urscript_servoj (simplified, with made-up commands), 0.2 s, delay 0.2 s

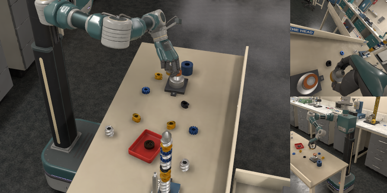R joints 96 23 -111 110 -120 95 -47, 511 -44 913, 1 1 -100, 73 -68 0, 32, tips 15 23 124, 24 71 125, 7 69 125, -10 42 57, -22 42 52. Torso joints 690. Base. Camera 852 -1352 1919, -25 72 -65, 95 32 -1
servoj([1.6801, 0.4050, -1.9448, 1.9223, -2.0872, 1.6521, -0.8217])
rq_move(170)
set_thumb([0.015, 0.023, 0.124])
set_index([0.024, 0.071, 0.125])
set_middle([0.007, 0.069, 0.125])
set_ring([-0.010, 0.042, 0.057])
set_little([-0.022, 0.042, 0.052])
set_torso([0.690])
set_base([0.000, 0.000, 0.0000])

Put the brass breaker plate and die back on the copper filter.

servoj([1.6503, 0.2324, -1.9044, 1.7709, -2.0479, 1.6775, -0.8115])
rq_move(209)
set_thumb([0.018, 0.048, 0.117])
set_index([0.023, 0.058, 0.122])
set_middle([0.006, 0.057, 0.121])
set_ring([-0.010, 0.043, 0.056])
set_little([-0.022, 0.042, 0.051])
set_base([0.000, 0.000, -0.0003])
